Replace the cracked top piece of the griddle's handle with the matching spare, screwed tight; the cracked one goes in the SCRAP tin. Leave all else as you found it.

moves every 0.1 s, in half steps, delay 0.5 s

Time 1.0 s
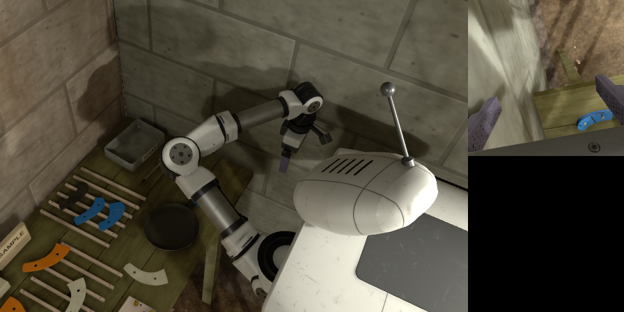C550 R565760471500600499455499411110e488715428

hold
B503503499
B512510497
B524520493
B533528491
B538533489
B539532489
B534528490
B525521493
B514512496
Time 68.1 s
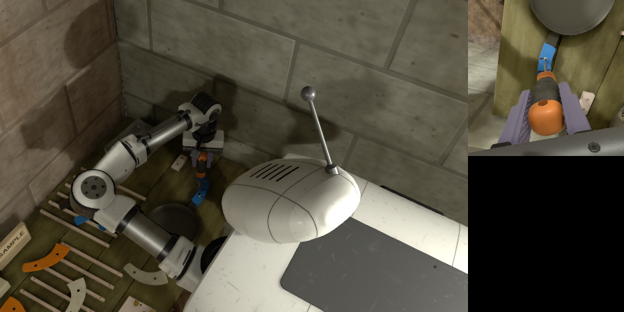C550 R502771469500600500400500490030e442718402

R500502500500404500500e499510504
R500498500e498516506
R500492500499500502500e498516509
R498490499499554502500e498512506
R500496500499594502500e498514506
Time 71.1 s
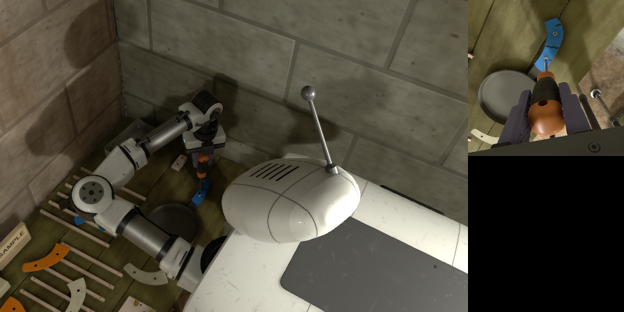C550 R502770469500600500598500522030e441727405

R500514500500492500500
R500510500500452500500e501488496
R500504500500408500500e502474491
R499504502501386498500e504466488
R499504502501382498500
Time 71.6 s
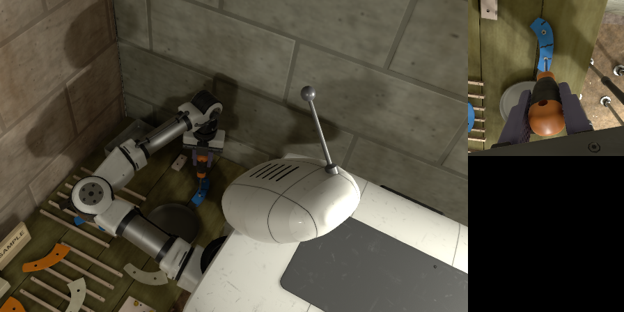C550 R502770469500600500600500492030e441728406

R500504500502382501500e507462488
R502504501502382501500
R499504502501382498500e504488498
R499504502501382498500
R499504502503380500500e498500499
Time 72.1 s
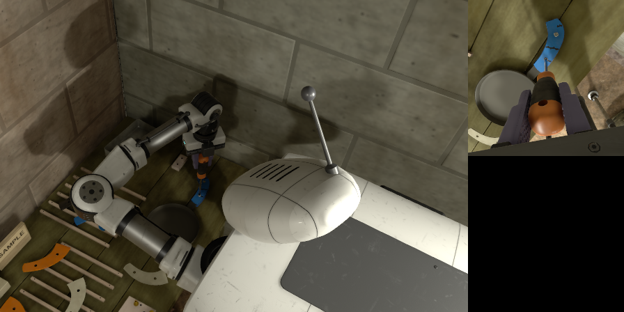C550 R502771469500600500589500545030e441724404

R499504502502380501500
R497504500502382501500e500498497
R497504500503382500500e498504499
R498504499503382500500e498504499
R497504500502382501500e498502499
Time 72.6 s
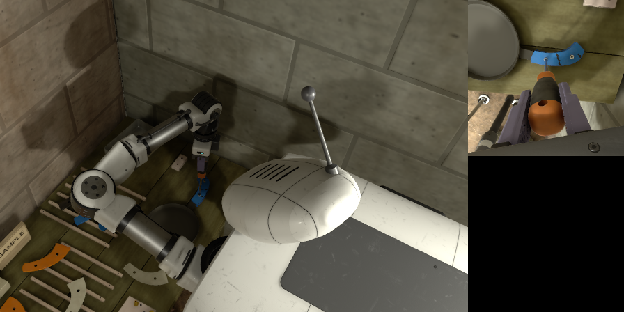C550 R502771469500600500502500600030e443718402

R498504499502382501500
R497504500500380500500e498502499
R498504499500380500500
R498504499502382501500e497508503
R498504499502382501500
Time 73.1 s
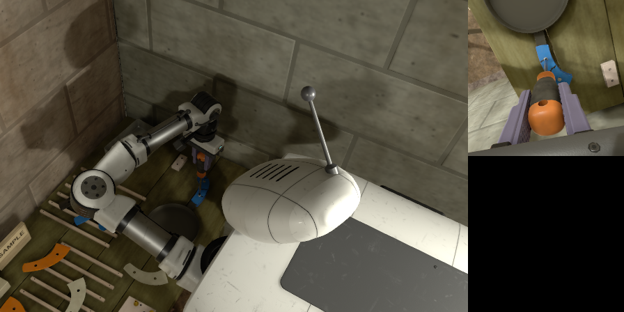C550 R502771469500600500413500549030e443718402

R498504499500382500500e499506502
R498504499500380500500
R500502497500390500500e497510503
R500498497e495520506
R498492499499498502500e496518507
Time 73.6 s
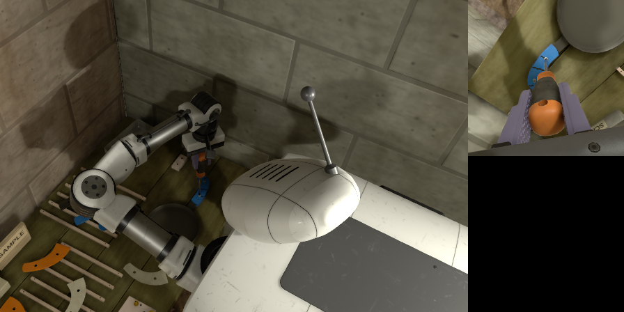C550 R502771469500600500416500446030e442717402

R498490499499554502500e499514507
R500494500497594500500e498514506
R500500503497612500500
R500500503497614500500e494530511
R500500500500614500500
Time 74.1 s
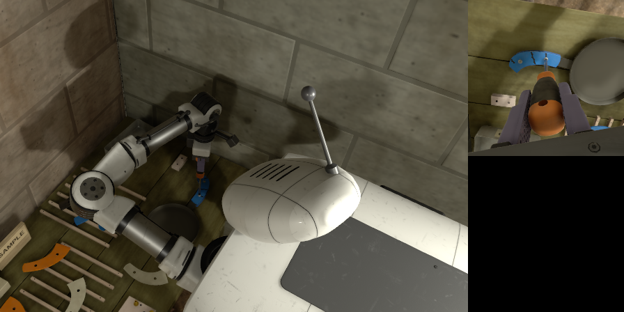C550 R502771469500600501492501400030e442719402

R500500500500614500500e499506502
R502500501497614500500e502496501
R500500503499614502500e502502504
R502500501500616500500e500500500
R500500500498616499500e499506502
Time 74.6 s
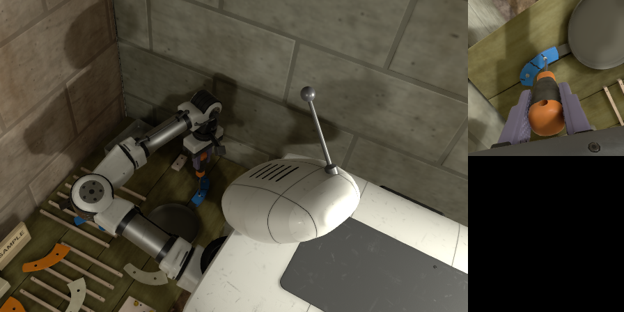C550 R501770469500600499423500436030e441725404

R500498500497614500500e501492498
R502500501499614502500e503496503
R503500500500614500500e500506503
R501500498500616500500e500498497
R500500500500616500500e500500500
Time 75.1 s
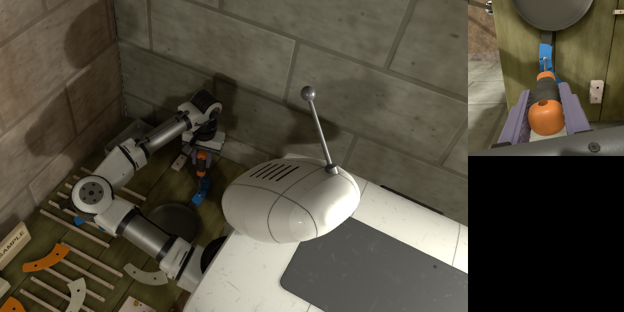C550 R502770469500600500407500536030e441727405

R500500500499614502500e500498500
R500500500497614500500e502498501
R501500498497616500500e500506503
R501498498498616499500e501494498
R500500500500614500500e498502499
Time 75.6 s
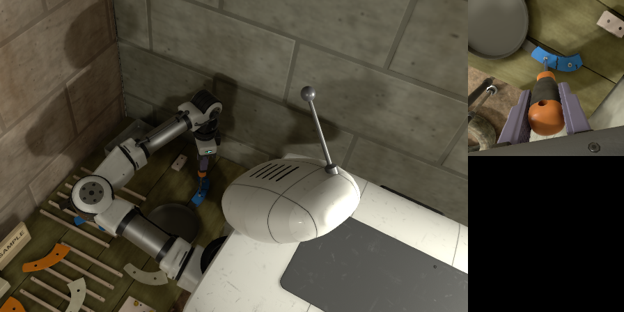C550 R502770469500600500486500599030e441727405

R500500500500614500500e500502500
R500500500498608499500e501494498
R500500500499568502500
R500500500500524500500
R500500500500504500500
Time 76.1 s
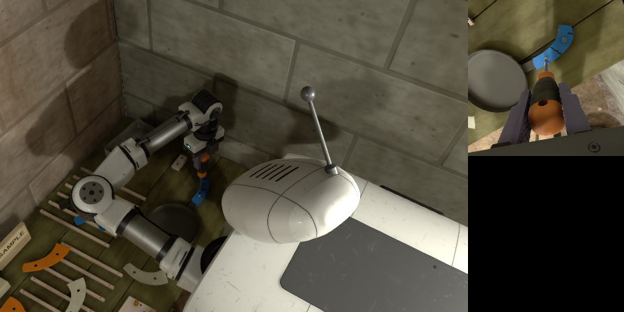C550 R502770469500600500580500560030e441727405

hold
R501500498
R500506497
R500512497500492500500
R498510499500452500500e499486492
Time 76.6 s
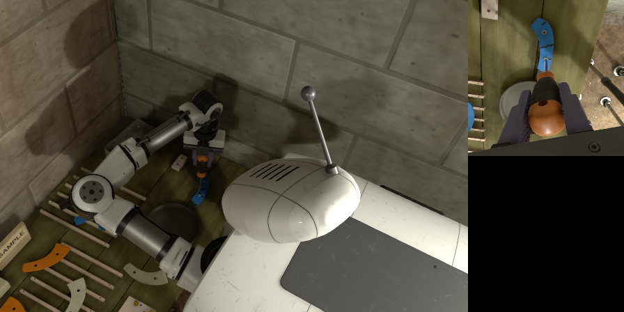C550 R502770469500600500600500492030e441726405

R500504500500410500500e503470490
R500504500500388500500e506464489
R500504500500382500500e509460489
R499504502500380500500
R499504502500382500500e501492498
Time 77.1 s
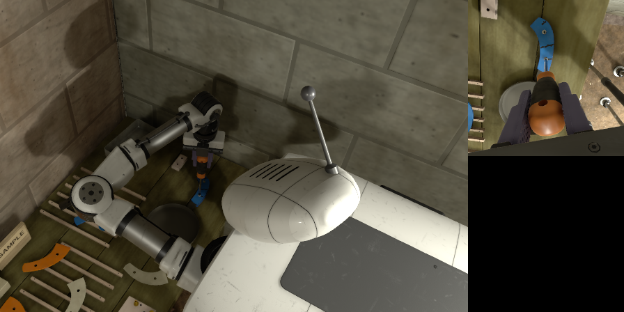C550 R502771469500600500600500494030e441727405

R499504502500382500500
R498504499500382500500e498502499
R498504499500380500500
R498504499500382500500e498502499
R498504499500382500500e500500500
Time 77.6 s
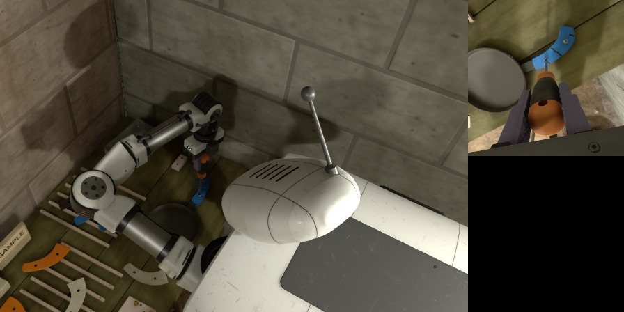C550 R502771469500600500562500579030e443718402

R498504499500382500500e499506502
R497504500500380500500e499504502
R497504500500380500500
R498504499500382500500e500500500
R498504499500382500500e499506502
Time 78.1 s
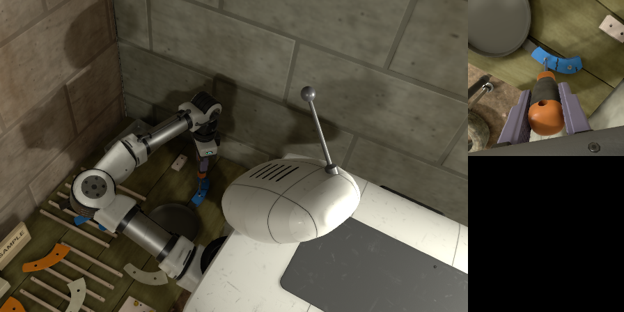C550 R502771469500600500460500592030e443717402

R498504499500382500500e497510503
R498504499500382500500
R498504499499382502500e500500500
R498504499499380502500
R500504497500382500500e497510503
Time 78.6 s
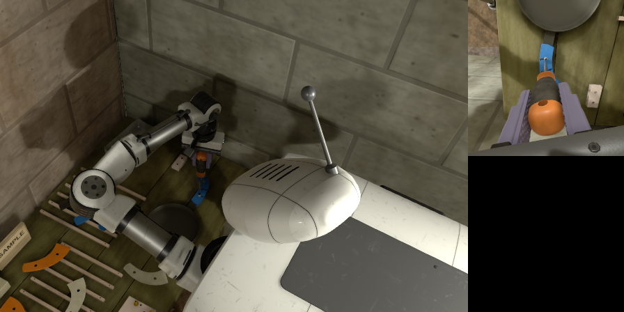C550 R502771469501600500400501507030e442717401

R500502497500392500500
R498498499499440502500
R498492499497498500500
R498490499497554500500
R500494500499594502500
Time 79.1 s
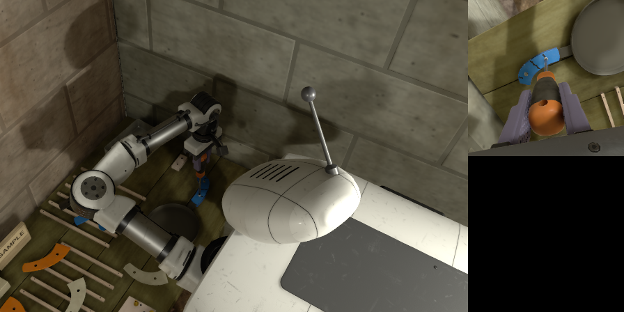C550 R502771469500600500447500415030e443717401

R499500502499612502500e495520506
R499500502499614502500
R502500501498614499500e495528509
R502500501498614499500
R499500502499614502500e499510504
